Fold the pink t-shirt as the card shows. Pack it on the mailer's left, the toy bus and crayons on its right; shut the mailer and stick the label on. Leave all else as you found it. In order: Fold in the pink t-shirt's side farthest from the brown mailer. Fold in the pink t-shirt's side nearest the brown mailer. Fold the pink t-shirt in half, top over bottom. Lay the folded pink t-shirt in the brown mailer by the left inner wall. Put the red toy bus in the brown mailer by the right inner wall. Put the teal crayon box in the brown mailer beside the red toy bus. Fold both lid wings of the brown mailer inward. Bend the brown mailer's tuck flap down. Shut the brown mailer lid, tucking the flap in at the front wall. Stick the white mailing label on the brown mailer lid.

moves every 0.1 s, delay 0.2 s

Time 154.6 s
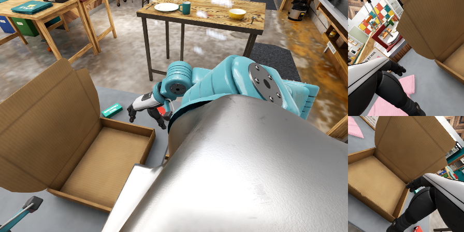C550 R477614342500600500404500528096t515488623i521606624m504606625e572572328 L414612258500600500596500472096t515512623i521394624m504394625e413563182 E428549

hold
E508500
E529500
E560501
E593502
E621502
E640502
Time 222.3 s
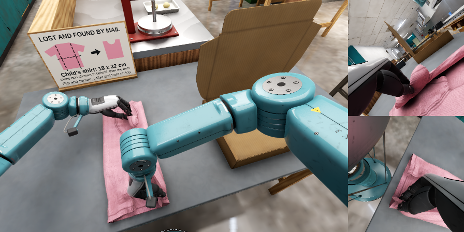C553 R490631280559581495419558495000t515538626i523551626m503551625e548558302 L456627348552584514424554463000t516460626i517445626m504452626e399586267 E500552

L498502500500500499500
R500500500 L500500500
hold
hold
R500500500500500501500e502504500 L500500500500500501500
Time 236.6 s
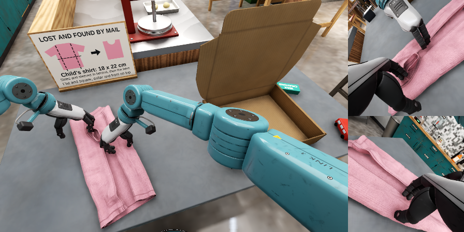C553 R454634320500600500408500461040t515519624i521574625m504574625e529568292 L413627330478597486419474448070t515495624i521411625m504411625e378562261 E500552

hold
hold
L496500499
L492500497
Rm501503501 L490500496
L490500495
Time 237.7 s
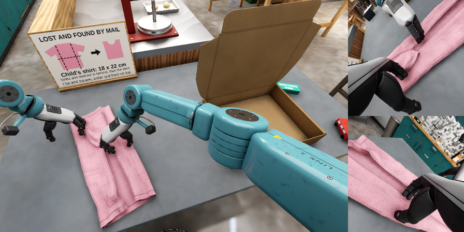C553 R454634320500600500408500461040t515519624i521574625m505575625e529568292 L406628326478596486419474448070t515495624i521411625m504411625e376560257 E500552

Rm499503501 L490500496
L491498496
L492495497
L492491499
Rm500502501 L492486501
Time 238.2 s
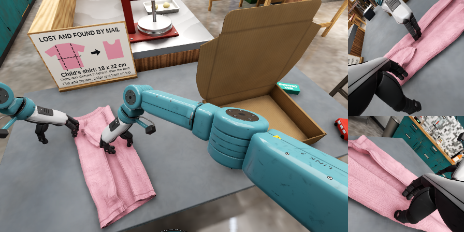C553 R454634320500600500408500461040t515519624i521574625m504575625e529568292 L401627324478597486419474448070t515495624i521411625m504411625e374558254 E500552

L493481503502496498500
L494480504504493496500
L496486503503495497500
hold
L500500501
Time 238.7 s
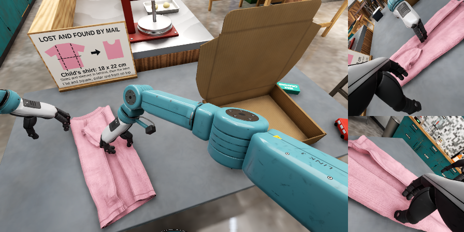C553 R454634320500600500408500461040t515519624i521574625m504575625e529568292 L398618325482598488422478442070t515495624i521411625m504411625e372555251 E500552

hold
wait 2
R501492501
R502482502500502500500
R503477504500505500500m500500501
R504479505500508500500t500499500m500498499
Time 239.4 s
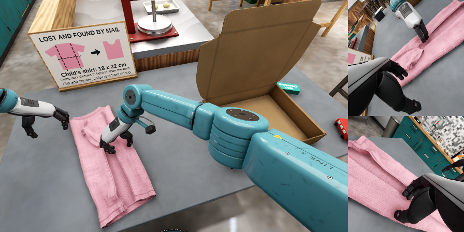C553 R454633320501600500408500461040t515520624i521574625m504576626e530568292 L398618325482598488422479442070t515495624i521411625m504411625e372554251 E500552

R505482507500511500500
R506485509500512501500
R507489510500510501500
R506494509500509500500
R504498505
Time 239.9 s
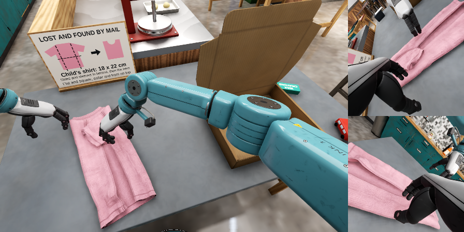C553 R456622323500600500403500476040t515519624i521574625m504574625e540565297 L398618325482598488422479442070t515495624i521411625m504411625e372554251 E500552

hold
R500500501
hold
hold
hold
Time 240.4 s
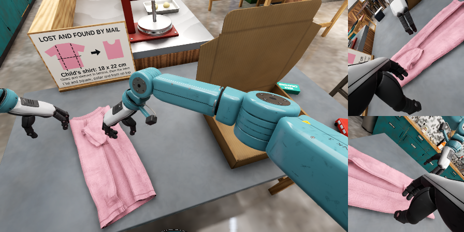C553 R458621325500600500401500484040t515519624i521574625m504574625e543564299 L398618325482598488422479442070t515495624i521411625m504411625e372554251 E500552

R501500500 L501500501 B500500501
R502500501500501500500 L502500502 B500500502
R504501502 L503500503 B500500504
R505501502500501500500 L504500504500501500500 B500500506
R505500502500502500500 L505500506500502500500 B500500507
R506500502500502500500 L507500507500502500500 B500499508
R508500503500502500500 L508500508500502500500e504501509 B500499510
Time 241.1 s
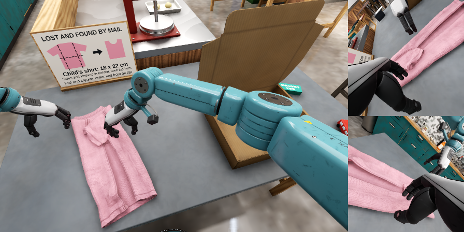C553 R459621326500600500401500485040t515519624i521574625m504574625e545565299 L399618326482598488421479442070t515495624i521411625m504411625e372555252 E500552

R509500503500502500500 L510500508500502500500 B500499512
R509500503500503500500 L511500509500503500500 B500500513
R511500504500503500500e513498504 L511501510500503500500 B499499514
R513500505500503500500e514497504 L512500511500503500500 B499499516
R514500505500504500500 L514500511500504500500 B500499517
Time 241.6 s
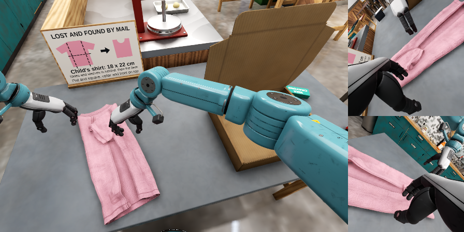C553 R463621328500600500401500490040t515519624i521574625m504574625e549565300 L403618331482598489419479445070t515495624i521411625m504411625e375557257 E500552

R514500504500504500500 L515499513500504500500 B500499518
R515501504500504500500 L516500513500504500500 B500499519
R516500505500504500500 L518500513500504500500 B500499520
R516500505500504500500 L518500513500504500500 B500499521
R517500504499504500500 L519501514500505500500 B500499522
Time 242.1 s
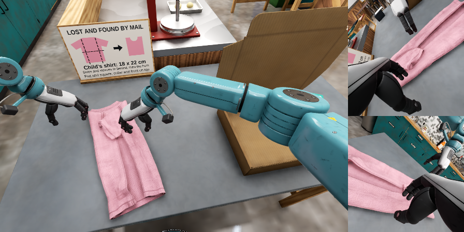C553 R471621330500600500400500496040t515519624i521574625m504574625e557564301 L411618337481598490415479451070t515495624i521411625m504411625e379559265 E500552

R518500504499505500500 L520500514501505500500 B500498522
R519500504500505500500 L521500513501505500500 B499498522
R519500504500505500500 L521500513500505500500 B499499523
R519500503500505500500 L521500513500504500500 B500499524
R518500503500505500500 L521500513500504500500 B500498524
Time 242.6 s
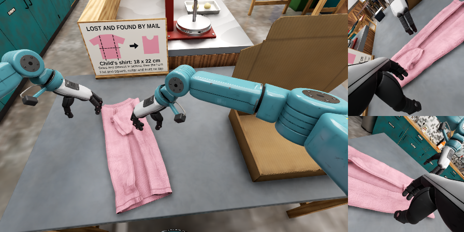C553 R480621332500600500400500505040t515519624i521574625m504574625e566565301 L421618345481598492411479459070t515495624i521411625m504411625e387562274 E500552

R520500503500505500500 L523500513500505500500 B500498524
R520500502500505500500e519496498 L524499512500506500500 B500499524
R520500502500505500500 L523500512500505500500 B500499524
R519500502500505500500 L522500512500505500500 B500499524
R519500501500505500500 L523500510500505500500 B499498524
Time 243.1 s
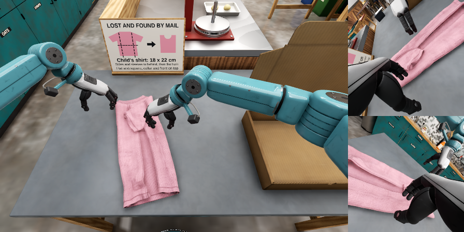C553 R490621334500600500401500514040t515519624i521574625m504574625e576564300 L433618352480598493408479467070t515495624i521411625m504411625e396563283 E500552

R519500501500504500500 L523500510501505500500 B499498523
R519500501500504500500 L522500509501504500500 B500499522
R518500501500505500500 L522500509500504500500 B500499522
R517500500500505500500 L521500509500505500500e520494512 B500499521
R517500499500504500500 L521500508500505500500 B500499520
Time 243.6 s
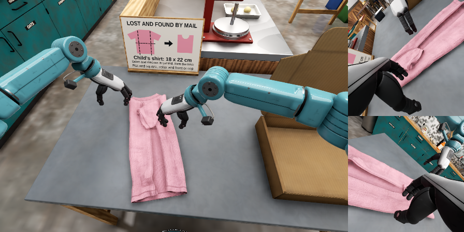C553 R500621335500600500403500522040t515519624i521574625m504574625e586564297 L445618358480598496405479475070t515495624i521411625m504411625e407563291 E500552

R516500499500504500500 L520499507500504500500 B500499519
R514501499499504500500 L519501506500503500500 B500498519
R514500499499503500500 L517500505500503500500 B500499518
R514500499500503500500 L517500505500504500500 B499499516
R512500499500503500500 L515500505500503500500 B499499514
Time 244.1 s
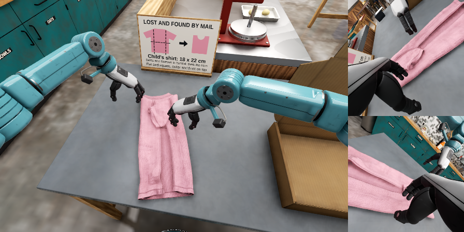C553 R509621335500600500405500530040t515519624i521574625m504574625e594563294 L455618362479598497404479482070t515495624i521411625m504411625e418561296 E500552

R511500499500503500500 L514500504500503500500 B500499514
R510500499500503500500 L513500503 B500499513
R509500499 L511500503500502500500 B500499511
R507500499500502500500 L509500502501502500500 B500500509
R506500499 L509499502501502500500 B500500507
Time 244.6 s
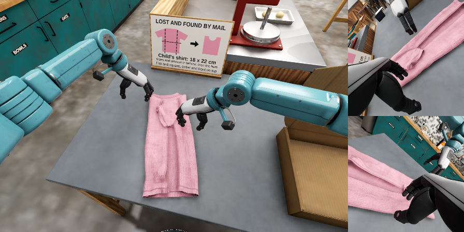C553 R515621335500600500407500536040t515519624i521574625m504574625e599563291 L463618364479598498403479488070t515495624i521411625m504411625e427559299 E500552

R505500500 L506500502 B500500506
R504500500500501500500 L505500501500501500500 B500500505
R502500499 L503500501 B500500503
R501500499 L501500500
L501500500
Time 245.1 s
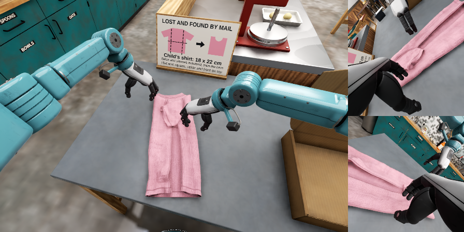C553 R518621334500600500407500538040t515519624i521574625m504574625e602563290 L467618365479598499403479490070t515495624i521411625m504411625e431558300 E500552

hold
hold
R500500504500502500500t500499500i500501500m500501500 L500500500500497499500t500497500i500502500m500501500
R500500508500504500500t500498500i500503500m500503500 L501500500501495499500t500492500i500507500m500507500
R500499512500506500500 L501500501501492498500t500488500i500512500m500512500
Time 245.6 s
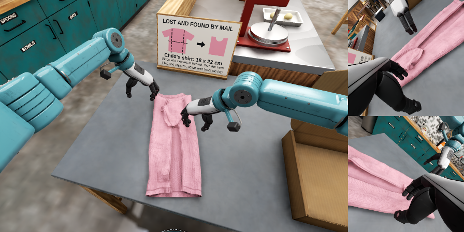C553 R519621334500600500408500538040t515519624i521574625m504574625e602563289 L468618366479598499403479491070t515495624i521411625m504411625e432558301 E500552

R500499515500507500500 L502501502501489498500t500495500i500506500
R500499517500508500500 L503501503502488497500t500496500i500505500m500505500
R500499519500510500500 L504501502502487497500t500501500i500501500
R499499519501510500500 L504501502502486497500t501495500i500504500m500501500
R499500519501510500500 L504501503502486497500t500499500i500502500
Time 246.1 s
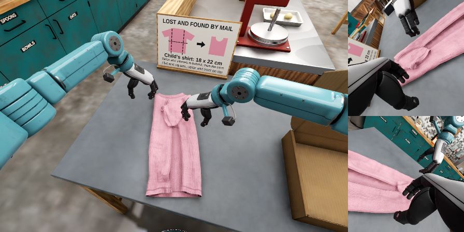C553 R519620341500600500412500548045t515517624i521577625m504577625e600563291 L469618366483598498405483475050t515486624i521420625m504422626e427561299 E500552

R499500519500510500500 L504501504502486497500t500496500i500503500m500502500
R499500519500510500500 L505501504502487497500t500499500i500501500m500501500
R499499519500509499500 L506502504502487497500i500499500
R498499519501509499500 L506503503502486497500i500499500
R498500519501510500500 L505503503502486497500
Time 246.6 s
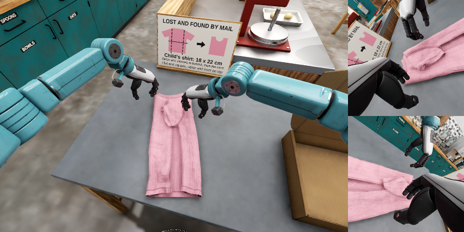C553 R518620351499600500423500564045t515517624i521577625m504577625e595564293 L471619368488599498413489451044t515483624i521424625m504423625e423564296 E500552

R498500518500510500500 L506502504502487497500
R497500519500510500500 L507502504502487497500
R497500520501510500500 L507503504502486497500
R497502521501510500500 L508503506501486498500
R496503522500509500500e480497508 L510503507501486498500e508499503
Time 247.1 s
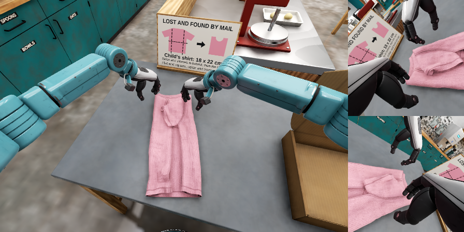C553 R517620361500600500435500576045t515517624i521577625m504577625e588564297 L475620370494600499428495431044t515483624i521423625m504423625e421567295 E500552

R495505522500509500500 L512504507501486498500
R495506522500510500500 L511504508501486498500
R495507518501510500500 L511506507500486498500
R496509515501509500500 L509508506500486499500
R497512508501507500500 L507510504500488499500
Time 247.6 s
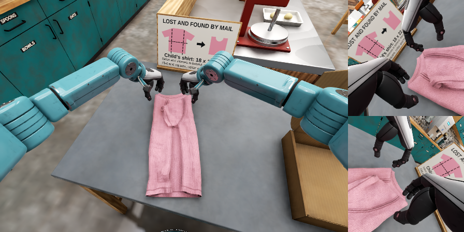C553 R514622372500600499450501587045t515517624i521577625m504577625e577563300 L480622374498600500448499414044t515483624i521423625m504423625e425568295 E500552

R498513504500505500500 L504511502501491499500
R499513501 L502514501
R499512500 L501516500
R500508499 L501511500500500500500
R500503500
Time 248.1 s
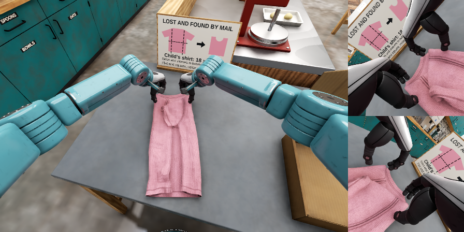C553 R513628377500600499460500592045t515517624i521577625m504577625e569566300 L483627376500600500465500406044t515483624i521423625m504423625e431571295 E500552

R500500500
R500500500
hold
R500502500 L500501500
R500503500 L500503500
R500504500 L500504500
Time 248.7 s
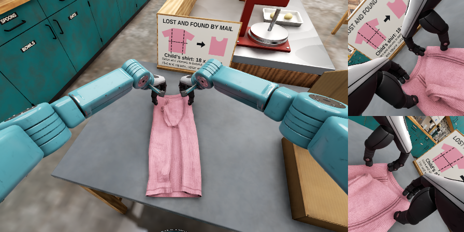C553 R513630376500600500460500592045t515517624i521577625m504577625e568567300 L483630376500600500465500406044t515483624i521423625m504423625e432572295 E500552

R500504500 L500504500
R500504500 L500504500
R500504500 L500504499
R500504500 L500503500
R500504500 L500503500
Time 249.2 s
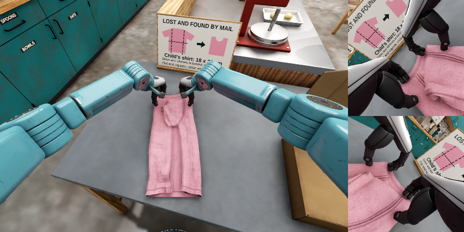C553 R513632376500600500460500592045t515517624i521577625m504577625e568567300 L483632376500600500465500406044t515483624i521423625m504423625e433572295 E500552

R500503500 L500503500
R500503500 L500504500
R500504500 L500504500
R500504500 L500504500t500501500
R500504500 L500505500
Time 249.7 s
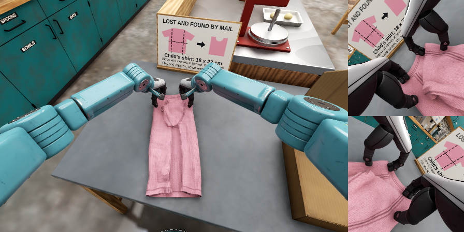C553 R513634377500600500460500592045t515517624i521577625m504577625e567568299 L483634376500600500465500406044t515483624i521423625m504423625e434573295 E500552

hold
Rt501499500
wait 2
Rt501505500i500495500m500495500 Lt501496500i500505500m500505500
hold
R500504500i500495500m500495500 Lt501495500i500505500m500505500
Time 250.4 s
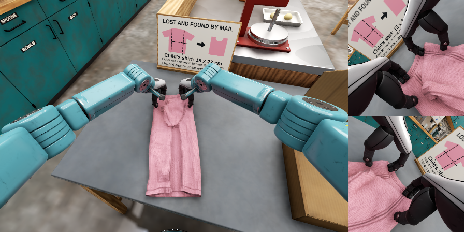C553 R513634377500600499460500592045t514517624i521577625m504577625e566568300 L484634376500600500465500406045t514483624i521423625m504424625e434573295 E500552

Ri500495500m500495500 Li500505500m500505500
Rt501504500m500495500 Li500505500m500505500
Ri500495500m500495500 Lt501496500i500505500m500506500
Rt501505500i500495500m500495500 Lt501495500i500505500m500506500
Ri500495500m500495500 Li500505500m500506500
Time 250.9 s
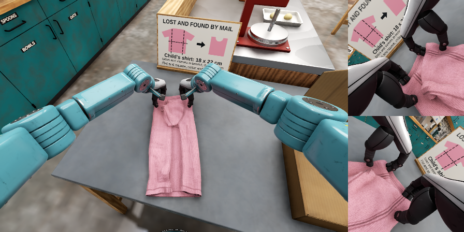C553 R513634377500600499460500592036t514519624i521570625m504570625e566568300 L484634376500600500465500406035t514481624i521431625m504431626e434573295 E500552

Rt501506500i500495500m500495500 Lt501495500i500505500m500506500
Ri500495500m500495500 Lt501494500i500506500m500506500
Rt500506500i500495500m500495500 Li500506500m500506500
Rt500507500i500495500m500495500 Lt500494500i500506500m500506500
Rt500507500i500495500m500495500 Lt500493500i500506500m500506500
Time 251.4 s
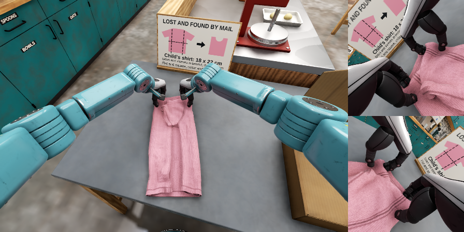C553 R513634377500600499460501592026t515521625i521563625m504562625e566568300 L484634376500600500465500406024t515478625i521438626m504440626e434573295 E500552

Rt501502500i500494500m500495500 Lt500493500i500506500m500507500
Ri500494500m500495500 Lt500492499i500507499m500507499
Ri500493500m500494500 Lt501497499i500507499m500507499
Ri500493499m500494499 Li500506499
Ri500492498m500494499 Lt501488498i499505498m501504498
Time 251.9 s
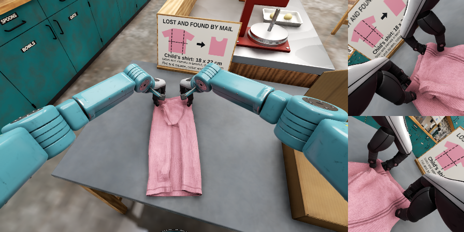C553 R513634377500600499460500592017t514523625i521556626m504555626e566568300 L484634376500600500465500406011t515474625i521447626m504448626e434573295 E500552

Rt501512498i499493498m500497499 Lt503472492i498514493m501508495
Rt503528492i498485493m501493496 Lt505459483i497521488m502513492
Rt505541484i497478488m501489493 Lt505458479i498523486m502514491
Rt505539481i497477486m501488492 Li498524486m502515491
Rm500488493 Li497525486
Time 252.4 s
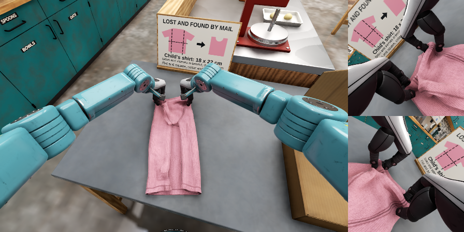C553 R512634377500600499460500592002t515530624i521545624m504549625e566568300 L484634376500600500465500406002t515469624i520452624m503451626e434573295 E500552

Rt504538481m500487493 L498505501t505460480m502515492
Rt504538481i496476485 Li497526485
R501505500t504539481m501486493 Lt505459479m501515491
Lt505458479i496526485
hold
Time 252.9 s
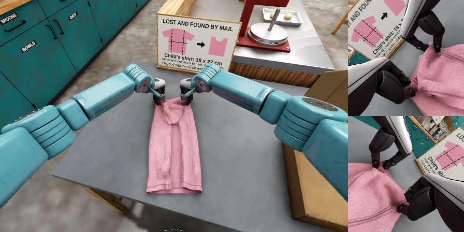C553 R512634377499600500460500592000t516532624i521546624m504547624e566568300 L484634376500600500465500406001t515468624i521452625m505452626e434573295 E500552

Rt505540480m502487492
Lt505457479i496526484
hold
hold
Li496527484
Lt505458478
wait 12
R502500500501500499500 L498501499
R502496500t504536484i496479488m502489494 L498496498t504462482i496524487m501514492
R502490499t503532487i497481490m501490495 L498490498t503466485i497522488m501512493
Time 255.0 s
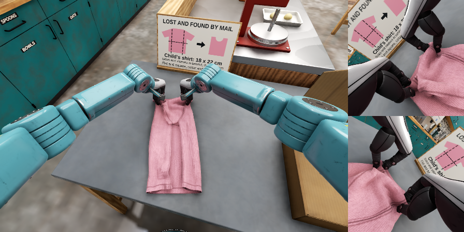C553 R512634377500600500460500592000t516532624i521546624m504546625e566568300 L484634376500600500465500406000t516467624i521452625m504452626e434573295 E500552

R502486498501501500500t502529489i497483491 L499486498501500500500t503468487i497520490m501511494
R502485497502501500500i497483491m501492495 L499484497502500500500t503470488i497518491
R502486496502500500500t502527490i498484492m500492495 L498485496502500500500t503471489m501510494
R500486495503500500500t502525490i498485492m499492495 L499486494502500500500t502472490i497517492
R500486494503500500500t501524491i498485493 L499486493503500500500t502473490i497516492m502509495
